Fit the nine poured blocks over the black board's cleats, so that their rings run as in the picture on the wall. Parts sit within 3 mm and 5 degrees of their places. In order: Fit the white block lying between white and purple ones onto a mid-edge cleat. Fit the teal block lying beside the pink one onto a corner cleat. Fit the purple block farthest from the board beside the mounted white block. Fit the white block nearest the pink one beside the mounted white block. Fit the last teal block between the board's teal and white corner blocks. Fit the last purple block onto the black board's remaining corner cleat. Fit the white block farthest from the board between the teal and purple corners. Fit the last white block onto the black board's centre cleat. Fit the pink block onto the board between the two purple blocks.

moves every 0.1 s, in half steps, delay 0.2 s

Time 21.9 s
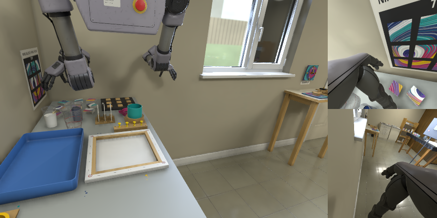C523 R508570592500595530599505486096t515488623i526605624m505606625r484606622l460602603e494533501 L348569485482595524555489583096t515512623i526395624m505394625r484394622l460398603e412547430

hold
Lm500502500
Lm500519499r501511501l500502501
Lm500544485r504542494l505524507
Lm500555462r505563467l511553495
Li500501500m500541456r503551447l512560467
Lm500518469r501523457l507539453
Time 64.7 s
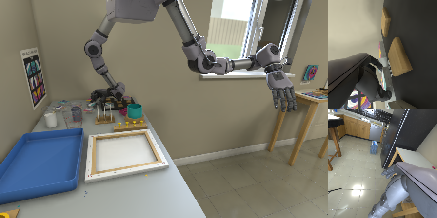C523 R630558422530595502493505400096t515488623i526605624m505606625r484606622l460602603e538521429 L378614533441558443574511434033t514487624i523421625m505457570r489460562l473462556e397520507

L518452531500512500500i499515498m500500497r500499497l500499498
L531454553499522502500
L545462573499528502500m500500497r500499498l500499498
L554476583500532500500
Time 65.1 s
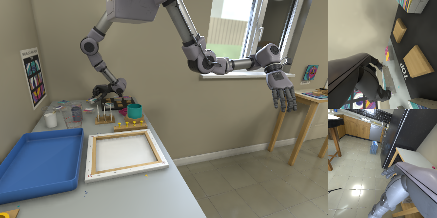C523 R630558422530595502493505400096t515488623i526605624m505606625r484606622l460602603e538521429 L383604541435557450566511426032t514486624i523421626m505456566r488459558l473461553e393516508

L554490583500534500500
L550504575500532500500m500499498r500499499l500499499
L543514566500528500500
L531520548500520500500
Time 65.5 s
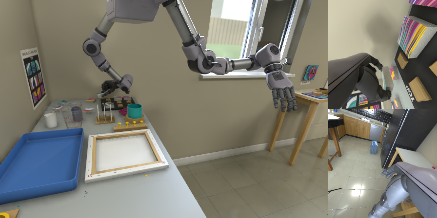C523 R630558422530595502493505400096t515488623i526605624m505606625r484606622l460602603e538521429 L393602557426557466548511413033t514486624i523421626m505456564r488458557l472461552e397519512

L520522531500514500500
L509516514
hold
hold
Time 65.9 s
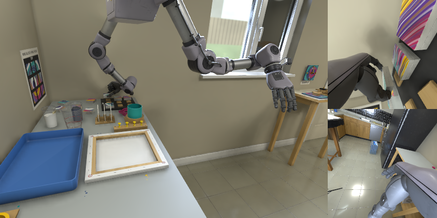C523 R630558422530595502493505400096t515488623i526605624m505606625r484606622l460602603e538521429 L397606563423557472541510409033t514486624i523421626m505455563r488458556l472460551e402523515

L500500500
L502502501
L503510499502502501500t504485498r500499499l500499499
L506520496
L504524495502502501500
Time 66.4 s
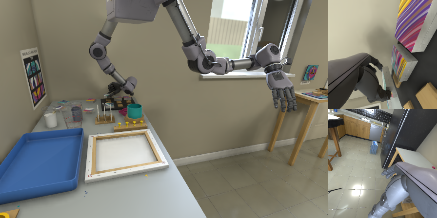C523 R630558422530595502493505400096t515488623i526605624m505606625r484606622l460602603e538521429 L397607563423557473540511409033t515486624i523421626m505455563r488457556l472460551e402523515

L503524499
L500518500
L500514500
Lt501486498
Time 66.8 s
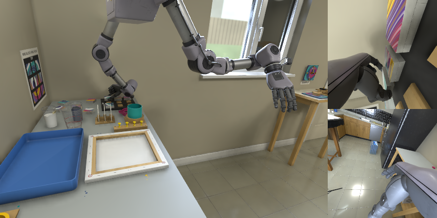C523 R630558422530595502493505400096t515488623i526605624m505606625r484606622l460602603e538521429 L397611563422557473540512409033t516486624i523421626m505455563r488457555l472459550e406525514

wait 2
Lt501493499i499508499
L500502500t501500500i500500501
Li500499500
L503500499t501500500i500499500
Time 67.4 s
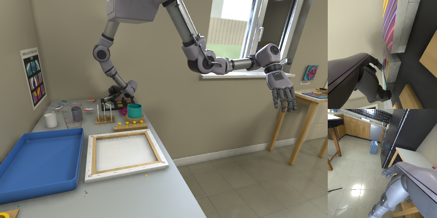C523 R630558422530595502493505400096t515488623i526605624m505606625r484606622l460602603e538521429 L397612563422557474540512409035t514488624i523420626m505455563r488457555l472459550e407526514

L500496500t500501500
L500490500i500499500
L496480499t500505500i501496500m500500501r500500501
L491472496500502500500t500506500i501494500m500501505r500502505l500501504
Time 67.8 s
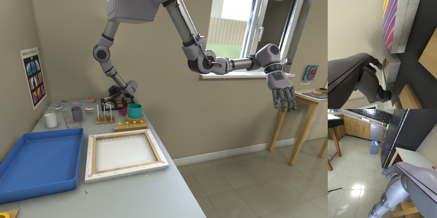C523 R630558422530595502493505400096t515488623i526605624m505606625r484606622l460602603e538521429 L398611563422557474540512409037t515489624i524419626m505455563r488457555l472459550e406525514

L470466488500504500500t500505500m500502507r500501505l501503505
L451462481501506498500i500498500m500501507r500501505l500501505
L425464471501510498500m500500506r500501505l500501504
L406472466501514498500r500501505l500501504
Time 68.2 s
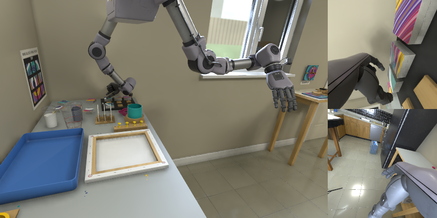C523 R630558422530595502493505400096t515488623i526605624m505606625r484606622l460602603e538521429 L391604560422558476537512408044t515494624i524413626m505457571r488458561l473461556e398520512

L397480460503514499500r500501504
L396486460503514499500m500500501r500501502
L394494459501516498500l500500501
L392498458501516498500
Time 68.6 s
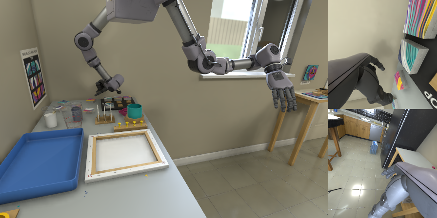C523 R630558422530595502493505400096t515488623i526605624m505606625r484606622l460602603e538521429 L372600554421559484529513405044t515494624i524413626m505457573r489460566l473463559e384507506

L394500459501514498500
L394502459499514497500
L394506459499512497500
L394510459499512497500
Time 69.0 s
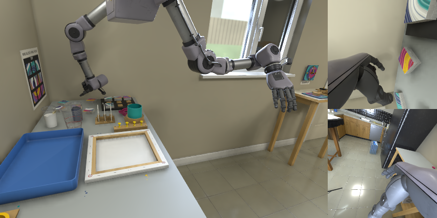C523 R630558422530595502493505400096t515488623i526605624m505606625r484606622l460602603e538521429 L351600547420560492518512402044t515494624i524413626m505457574r489460566l473462560e377498501

L407512464500510496500
L420514469499508497500
L443518480499506497500
L463520486499504497500
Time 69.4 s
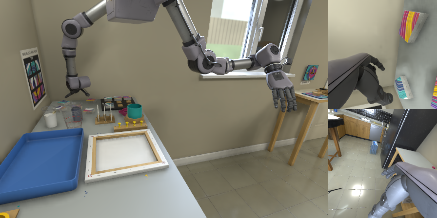C523 R630558422530595502493505400096t515488623i526605624m505606625r484606622l460602603e538521429 L329603539421561498511511401044t515494624i524413626m505457574r489460566l473462560e376496500

L481512493
L494504498
hold
hold
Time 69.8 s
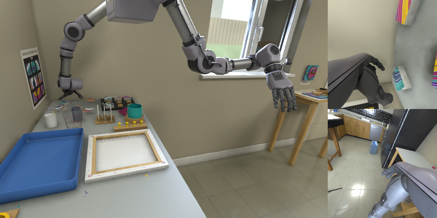C523 R630558422530595502493505400096t515488623i526605624m505606625r484606622l460602603e538521429 L326605537422562499510511401044t515494624i524413626m505457574r489460566l473462560e378499500

L500516500
L500532500499502502500
L503540499
L501536498
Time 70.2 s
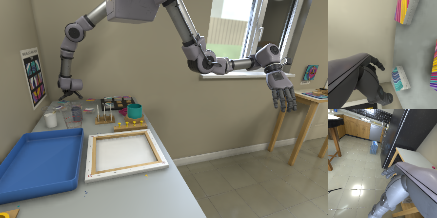C523 R630558422530595502493505400096t515488623i526605624m505606625r484606622l460602603e538521429 L326608538421562499509511401044t515494624i524413626m505457574r489460566l473462560e381503501

L500528500
L500518500
L500510500
hold
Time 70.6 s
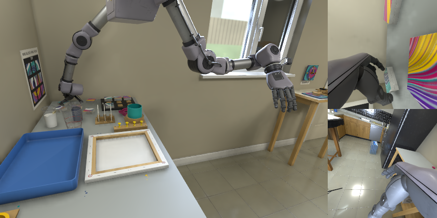C523 R630558422530595502493505400096t515488623i526605624m505606625r484606622l460602603e538521429 L326614537421561500509510401044t515494624i524413626m505457574r489460566l473462560e387510504

hold
hold
Lt500499501
L499502502t501495501i500504500
Lt500492500i499507500
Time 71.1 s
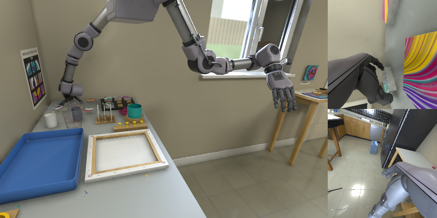C523 R630558422530595502493505400096t515488623i526605624m505606625r484606622l460602603e538521429 L326615537421561499509510401044t515494625i524413626m505457574r489460566l473462560e388511504

L500504500t500491500i499510500
Lt500493500i500504500
Lt501501500
L500498500t501496500i499507499m500500499r500500498l500500498
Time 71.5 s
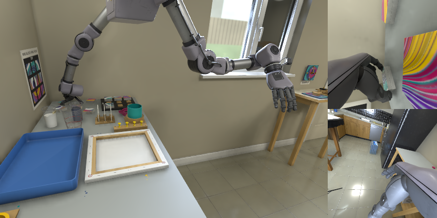C523 R630558422530595502493505400096t515488623i526605624m505606625r484606622l460602603e538521429 L326615537421561500509510401035t514488625i524419626m505457574r489460566l473462560e388512504

L500492500t502490499i499513498m500500497r500500497
L502486501t501488499i499513498l500500497
L504480500500502500500t501485498i499515498m500500497r500500497
L519472501500508500500t501485498m500500497r500500497l500500498
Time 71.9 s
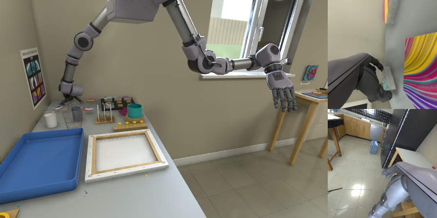C523 R630558422530595502493505400096t515488623i526605624m505606625r484606622l460602603e538521429 L326613537421561500509510401034t515488625i523421626m505457571r489460563l473462557e386510503

L535464503500514500500m500500497l500500498
L562460505500524500500m500500497r500500497l500500498
L586464505500534500500
L600470507500540500500m500500497r500499497l500499498
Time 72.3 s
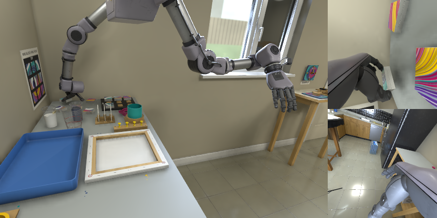C523 R630558422530595502493505400096t515488623i526605624m505606625r484606622l460602603e538521429 L335606539422561509496510401034t514487624i523421626m505457567r489460559l473462555e379501499

L602480507500540500500
L600488508501540498500
L600492507501542498500m500499498r500499499l500499498
L598494508500542500500
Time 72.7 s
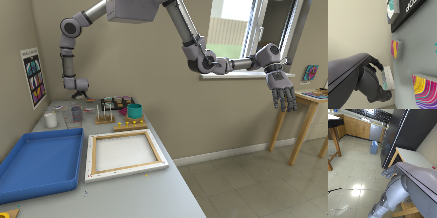C523 R630558422530595502493505400096t515488623i526605624m505606625r484606622l460602603e538521429 L354602540426561528473510404033t514487624i523421626m505457565r488459557l473462553e377495494

L600498508500540500500
L600502508501540498500m500499499r500499499l500499499
L598504508501540498500
L598506508500540500500
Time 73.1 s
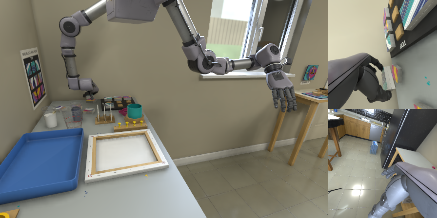C523 R630558422530595502493505400096t515488623i526605624m505606625r484606622l460602603e538521429 L376601543438561549444510418034t514487624i523421626m505455563r488458556l472460551e377495492

L598510508498540499500
L587512508498536499500
L574514507501532498500
L558518505501524498500
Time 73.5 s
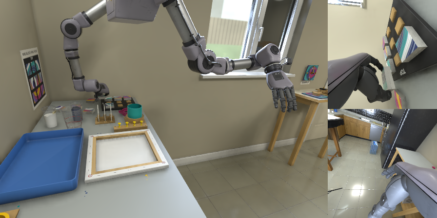C523 R630558422530595502493505400096t515488623i526605624m505606625r484606622l460602603e538521429 L396603545453561564425510435034t514487624i523421626m505455563r488457556l472460551e378497493

L541520505498518499500
L522512504498510499500
hold
hold
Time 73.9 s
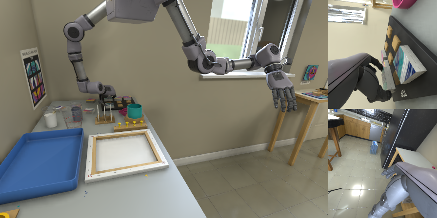C523 R630558422530595502493505400096t515488623i526605624m505606625r484606622l460602603e538521429 L403606546461562568418510443034t514487624i523421626m505455563r488457556l472460551e380501495

hold
L500512500t503486498
L499522502
L499526502
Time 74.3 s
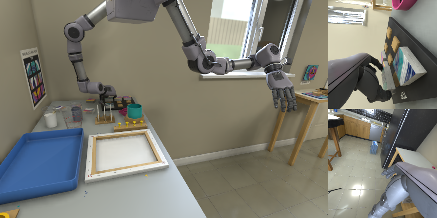C523 R630558422530595502493505400096t515488623i526605624m505606625r484606622l460602603e538521429 L403607545461562568418510443034t515487624i523421626m505455563r488457556l472460551e381501495

L499522502
L500516500
L501512498
hold
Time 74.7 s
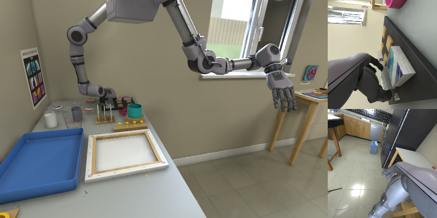C523 R630558422530595502493505400096t515488623i526605624m505606625r484606622l460602603e538521429 L403611546461562568418510443035t515488624i523421626m505455563r488457556l472460551e383505497

hold
L500502500
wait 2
Lt502489499i499511498
L500502500t501496500i500504500
Lt500501500i500499500
L500500500
L500496500t500501500i500499500
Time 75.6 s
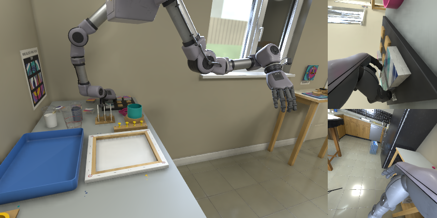C523 R630558422530595502493505400096t515488623i526605624m505606625r484606622l460602603e538521429 L403612546461562568418510443036t514488624i523420626m505455563r488457556l472460551e384506497

L500490500
L498482499500498500500t500503500i500497500
L494472498501494498500t500506500i500494500m500501503r500501503l500501502
L486468492500486500500t501504500m500501506r500502506l500501504
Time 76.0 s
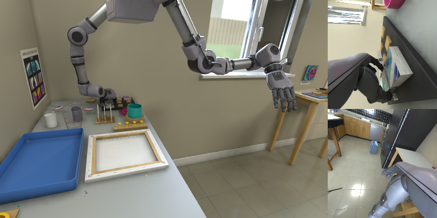C523 R630558422530595502493505400096t515488623i526605624m505606625r484606622l460602603e538521429 L403609546460562568419510443040t514491624i524418626m505455563r488457556l472460551e383504496

L479466488500480500500r500503507l500501504
L472470485500470500500m500500506r500501506l500501505
L465474484501464498500m500500506r500500504l500501504
L463480484501462498500r500500503l500501504
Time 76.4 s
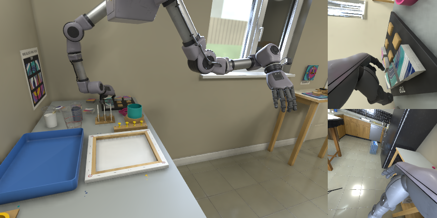C523 R630558422530595502493505400096t515488623i526605624m505606625r484606622l460602603e538521429 L398603543449562560430510430044t515494624i524413626m505456570r489460564l473462556e380499491

L462486481500460500500
L462490481500460500500
L464492482500460500500
L462494481500460500500
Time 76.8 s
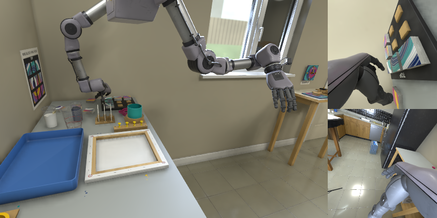C523 R630558422530595502493505400096t515488623i526605624m505606625r484606622l460602603e538521429 L389600539436563543452511413045t515494624i524413626m505456574r489460566l473462559e381497486

L462496481498460499500
L462498481501460498500
L460498482501462498500
L462500483500462500500
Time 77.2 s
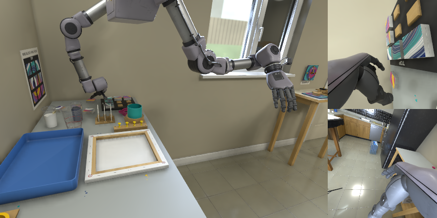C523 R630558422530595502493505400096t515488623i526605624m505606625r484606622l460602603e538521429 L381600534427564523479511403045t515494624i524413626m505456574r489460566l473462559e382497483

L460502482500460500500
L462504483500460500500
L458504482500460500500
L458504482500462500500
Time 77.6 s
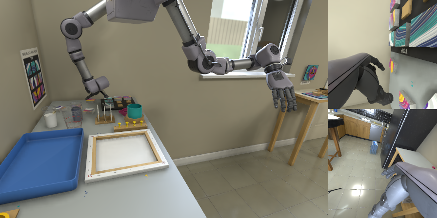C523 R630558422530595502493505400096t515488623i526605624m505606625r484606622l460602603e538521429 L372600530424565502506511401045t515494624i524413626m505456574r489460566l473462559e383498483

L458506482500462500500
L460508482500460500500
L459508484498462499500
L463510486498464499500
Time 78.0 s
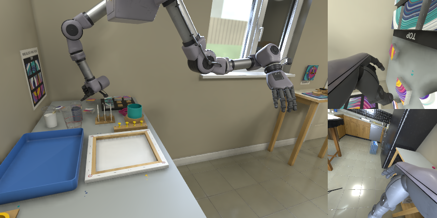C523 R630558422530595502493505400096t515488623i526605624m505606625r484606622l460602603e538521429 L364602525427565481534511406045t515494624i524413626m505456574r489460566l473462559e382499486

L466512487500470500500
L476514491500476500500
L482514491500482500500
L491510496500490500500
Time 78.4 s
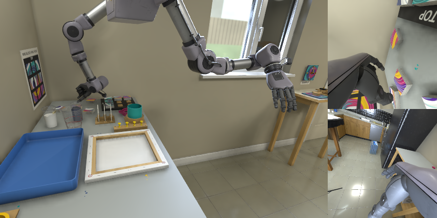C523 R630558422530595502493505400096t515488623i526605624m505606625r484606622l460602603e538521429 L358604522432566468550510414045t515494624i524413626m505456574r489460566l473462559e382500490

hold
hold
hold
L500516500
L498534499
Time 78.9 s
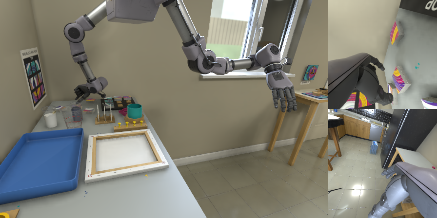C523 R630558422530595502493505400096t515488623i526605624m505606625r484606622l460602603e538521429 L357605522433566465554510416045t515494624i524413626m505456574r489460566l473462559e382501491

L500542500
L500536500
L500528500
L500520500
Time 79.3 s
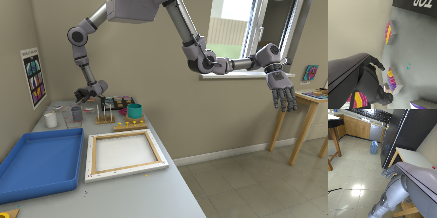C523 R630558422530595502493505400096t515488623i526605624m505606625r484606622l460602603e538521429 L356613522433565465554510416045t515494624i524413626m505456574r489460566l473462559e386507493

hold
L500502500
hold
hold
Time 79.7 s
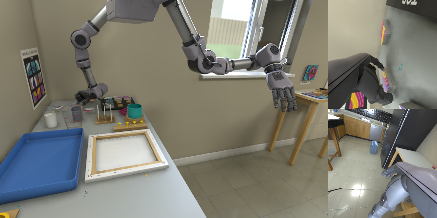C523 R630558422530595502493505400096t515488623i526605624m505606625r484606622l460602603e538521429 L357615521433566465554510416044t515494624i524413626m505456574r489460566l473462559e388509493

Lt500497500i500503500
L500502500t500493500i500506500
Lt500490500i499509500
L500504500t500498500i500502500
Lt500494500i499506499m500500499r500500499l500500499
Lt500489499i499511498m500500497r500500497l500500497
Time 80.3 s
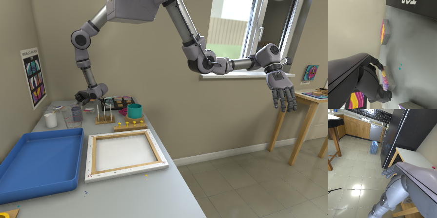C523 R630558422530595502493505400096t515488623i526605624m505606625r484606622l460602603e538521429 L356615521433566465554510416036t515488624i524419626m505456574r489460566l473462559e388509493

L500498500t501486499i499513498
L502492501t502485498i499514498m500500497r500500497
L504480501t502485498i499514498m500500497r500500497l500500498
L509472504500496500500m500500497l500500498
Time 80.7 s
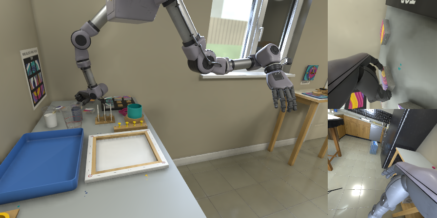C523 R630558422530595502493505400096t515488623i526605624m505606625r484606622l460602603e538521429 L357614522433566465554510416033t514486624i523421625m505456570r489460562l473462556e388509493

L525466508502486501500i499515498m500500497r500500497l500500498
L544464515502478501500m500500497r500499497l500499498
L557468520500470500500
L565474521500462500500m500500497r500499498l500499498
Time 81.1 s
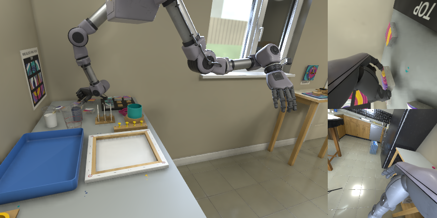C523 R630558422530595502493505400096t515488623i526605624m505606625r484606622l460602603e538521429 L362608523436566460561511421033t514486624i523421625m505456567r489460559l473462554e385506494

L572480524501460498500
L574484524499460497500
L574488524499458497500t503485498m500499498r500499499l500499499
L578490526499458497500
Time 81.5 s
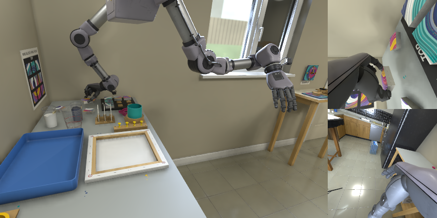C523 R630558422530595502493505400096t515488623i526605624m505606625r484606622l460602603e538521429 L376604526450567445580510440033t514486624i523421625m505456564r488459557l473461552e385508502

L579494524499458497500
L581496525498458495500
L582498527498458495500
L582500525499458497500
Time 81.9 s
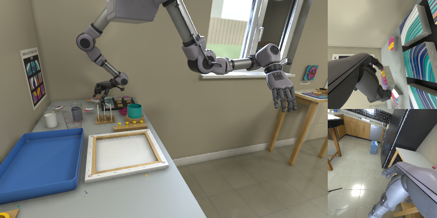C523 R630558422530595502493505400096t515488623i526605624m505606625r484606622l460602603e538521429 L395602531473568432595507469033t515486624i523421625m505455562r488458556l472460551e388512515

L581502523499458497500
L581502523499458497500
L581502525499458497500
L585504524498458499500
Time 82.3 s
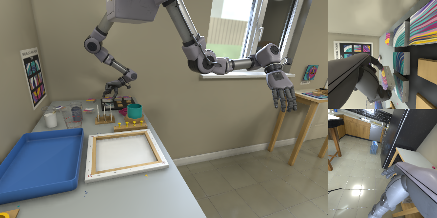C523 R630558422530595502493505400096t515488623i526605624m505606625r484606622l460602603e538521429 L410602535492568427600505494033t515486624i523421625m505455562r488458556l472460551e393515528

L586504522497458503500
L588504523496458505500
L581506523498462506500
L572510519498468506500
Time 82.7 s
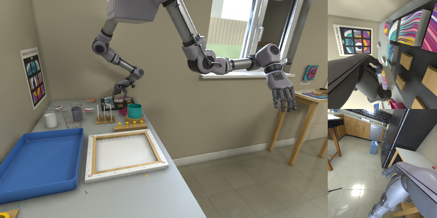C523 R630558422530595502493505400096t515488623i526605624m505606625r484606622l460602603e538521429 L429603539512566426597507523033t515486624i523421625m505455562r488458556l472460551e401518539

L557514513497474503500
L541516510498482499500
L519512505500490500500
hold
